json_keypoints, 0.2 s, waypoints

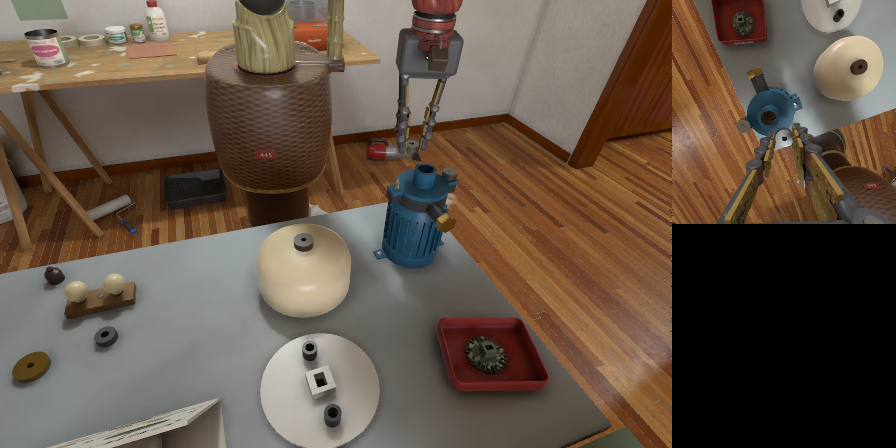R 516 317 253, -1 1 -100, -3 -100 -1, 25. Base. Camera 1147 142 583, -76 5 -64, 4 100 3
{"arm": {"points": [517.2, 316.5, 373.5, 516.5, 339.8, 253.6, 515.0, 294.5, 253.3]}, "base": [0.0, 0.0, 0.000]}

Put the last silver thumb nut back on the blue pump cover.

{"arm": {"points": [549.6, 297.4, 380.2, 547.0, 318.8, 260.3, 550.4, 277.8, 260.0]}, "base": [0.1, -0.1, 0.000]}
